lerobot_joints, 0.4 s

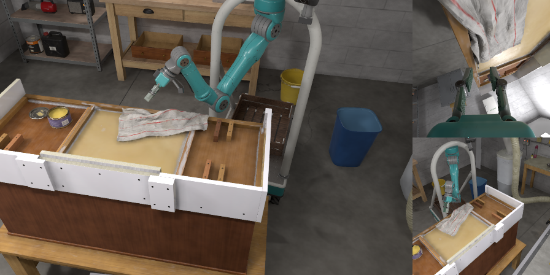R joints 32 39 112 -16 -113 45, 845 -411 1089, 37 -53 -76, 93 14 35, 36. Camera 2028 219 2016, -72 -22 -66, -31 95 2
{"j1.pos": 32.1, "j2.pos": 39.3, "j3.pos": 112.0, "j4.pos": -15.8, "j5.pos": -112.5, "j6.pos": 44.7, "grip.pos": 37}

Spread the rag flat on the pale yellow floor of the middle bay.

{"j1.pos": 29.6, "j2.pos": 43.4, "j3.pos": 103.6, "j4.pos": -27.8, "j5.pos": -111.5, "j6.pos": 34.1, "grip.pos": 37}
